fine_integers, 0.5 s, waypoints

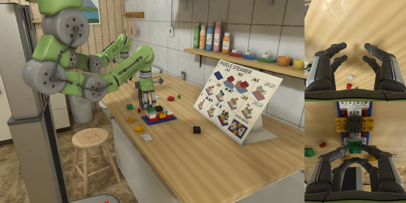R 387 -11 938, 0 1 -100, 13 -99 -1, 25, tips 18 -20 146, 18 21 146, -18 5 145, -18 -4 145. L 371 456 956, 0 0 -100, 63 78 0, 42, tips 19 29 147, 18 -29 147, -18 -29 147, -18 29 146. Base. Camera 132 -988 1360, 26 89 -36, 96 -29 -2
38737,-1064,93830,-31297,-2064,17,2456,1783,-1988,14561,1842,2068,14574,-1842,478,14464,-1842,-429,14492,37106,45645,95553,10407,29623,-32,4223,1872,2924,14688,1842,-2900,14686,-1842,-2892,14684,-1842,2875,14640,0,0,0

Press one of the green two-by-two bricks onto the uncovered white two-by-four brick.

38782,-1037,92983,-31326,-1929,-159,994,1803,1164,12927,1842,-2313,11904,-1842,-3362,11426,-1842,3386,11384,37126,45658,95536,10408,29624,-37,4244,1873,2932,14685,1842,-2929,14701,-1842,-2928,14690,-1842,2885,14634,-1,2,0
